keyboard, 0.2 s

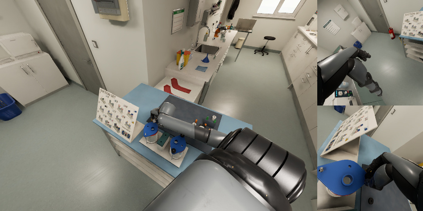R -21 658 505, 0 100 -1, -55 1 84, 19, tips 16 28 123, 25 63 125, 6 63 124, -13 41 63. L -577 223 -126, 0 100 0, 62 0 -79, 96, tips 17 13 122, 29 -106 123, 6 -107 125, -18 -107 121. Base. Head -38 45. Camera 825, 0 71 71, 100 0 0

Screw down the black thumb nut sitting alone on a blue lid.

R> e23 x15 ring 0 0 -1
